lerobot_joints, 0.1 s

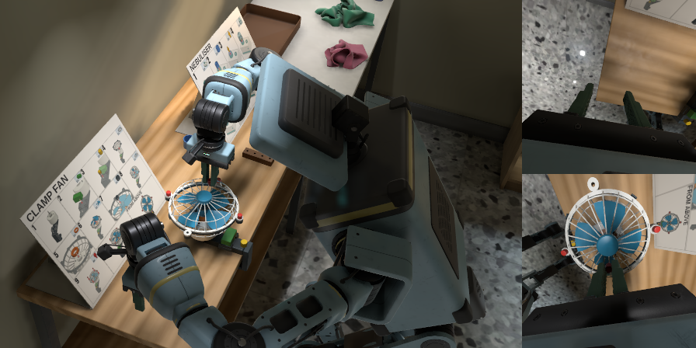R joints 138 19 -85 99 105 -98 2, 469 -38 201, 0 -1 -100, 98 -19 0, 11. L joints 130 55 -85 100 -85 99 36, 531 310 151, 1 0 -100, -17 -98 0, 53. Torso joints 305. Base. Camera 229 1087 1303, 7 -73 -68, -98 -17 8
{"right_j1.pos": 138.2, "right_j2.pos": 19.1, "right_j3.pos": -85.2, "right_j4.pos": 98.6, "right_j5.pos": 105.3, "right_j6.pos": -97.6, "right_j7.pos": 2.0, "right_grip.pos": 10, "left_j1.pos": 129.7, "left_j2.pos": 54.6, "left_j3.pos": -84.5, "left_j4.pos": 99.6, "left_j5.pos": -84.9, "left_j6.pos": 99.4, "left_j7.pos": 35.6, "left_grip.pos": 48, "t1.pos": 305.2, "forward.pos": 0.0, "left.pos": 0.0, "turn_left.pos": 0.0}

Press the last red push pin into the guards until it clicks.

{"right_j1.pos": 138.4, "right_j2.pos": 9.7, "right_j3.pos": -85.7, "right_j4.pos": 89.2, "right_j5.pos": 104.2, "right_j6.pos": -97.1, "right_j7.pos": 1.3, "right_grip.pos": 0, "left_j1.pos": 129.9, "left_j2.pos": 54.6, "left_j3.pos": -84.4, "left_j4.pos": 99.6, "left_j5.pos": -84.8, "left_j6.pos": 99.5, "left_j7.pos": 35.6, "left_grip.pos": 48, "t1.pos": 304.1, "forward.pos": 0.0, "left.pos": -0.1, "turn_left.pos": 0.0}
